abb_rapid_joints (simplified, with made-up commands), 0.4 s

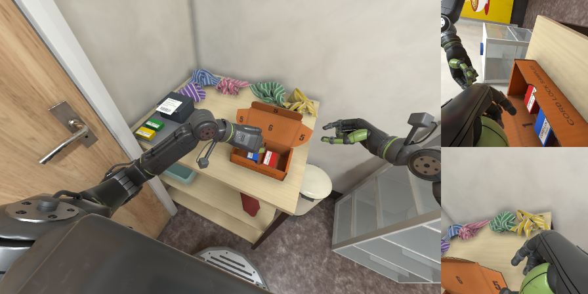R joints 38 53 -36 105 76 -40 58, 543 -157 956, 8 85 -53, 100 -10 -1, 21, tips 15 21 124, 16 72 125, 6 43 75, -10 40 66, -22 39 60. L joints 30 29 -33 117 53 -65 -61, 483 51 880, 66 -11 -74, 11 99 -5, 34, tips 15 -13 124, 15 -79 125, 6 -44 66, -10 -41 58, -22 -41 52. Torso joints 373. Base. Camera 93 25 1336, 59 22 -78, 35 -94 0
T_ROB_R: MoveAbsJ [38.2,53.5,-36.4,105.4,75.7,-40.0,57.5], v10, fine, tool0;
T_ROB_R: g_MoveTo 21.4;
T_ROB_R: Set_thumb [15.1,21.2,124.0];
T_ROB_R: Set_index [15.6,72.1,125.1];
T_ROB_R: Set_middle [5.9,43.2,74.7];
T_ROB_R: Set_ring [-10.0,40.0,66.0];
T_ROB_R: Set_little [-21.6,38.9,59.7];
T_ROB_L: MoveAbsJ [29.5,28.9,-33.4,117.2,52.7,-65.0,-61.1], v10, fine, tool0;
T_ROB_L: g_MoveTo 33.8;
T_ROB_L: Set_thumb [14.8,-13.1,124.4];
T_ROB_L: Set_index [15.2,-79.4,125.5];
T_ROB_L: Set_middle [6.2,-44.3,66.3];
T_ROB_L: Set_ring [-10.0,-41.1,58.5];
T_ROB_L: Set_little [-22.1,-41.3,52.4];
Set_torso [373.1];
Set_base [0.0,0.0,0.0];

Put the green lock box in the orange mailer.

T_ROB_R: Set_thumb [15.3,21.0,124.0];
T_ROB_R: Set_index [15.5,72.3,125.1];
T_ROB_R: Set_middle [5.8,43.2,74.8];
T_ROB_R: Set_ring [-10.6,40.0,65.8];
T_ROB_R: Set_little [-21.8,38.8,59.5];
T_ROB_L: MoveAbsJ [23.8,29.4,-27.3,126.1,42.9,-68.6,-44.7], v100, fine, tool0;
T_ROB_L: g_MoveTo 56.7;
T_ROB_L: Set_thumb [14.9,2.1,124.4];
T_ROB_L: Set_index [15.5,-95.3,125.4];
T_ROB_L: Set_middle [6.2,-43.4,73.3];
T_ROB_L: Set_ring [-10.0,-40.4,64.7];
T_ROB_L: Set_little [-21.7,-39.9,58.0];
